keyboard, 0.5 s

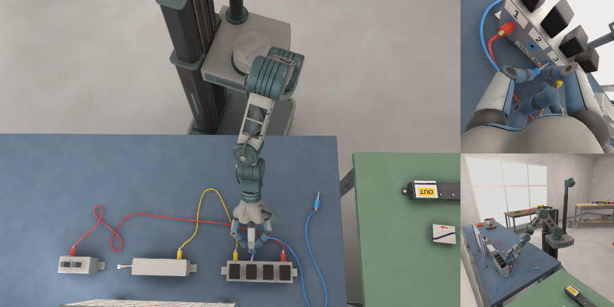R 6 1253 95, -1 62 -78, -100 0 1, 20, tips 0 -19 158, 27 0 158, 0 20 157, 24 0 99. Base. Camera 1292, -5 95 30, 100 5 0

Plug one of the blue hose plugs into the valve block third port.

> r2
